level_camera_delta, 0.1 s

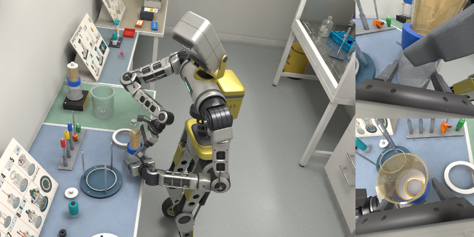R -62 1132 1151, -60 78 -15, -25 0 97, 86. L -63 1212 1147, -44 36 82, 88 0 47, 79. Base. Camera 2048, 8 63 77, 99 -12 0

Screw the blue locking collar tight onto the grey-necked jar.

R500501500500499500500 L500501500499500499492 B500500500
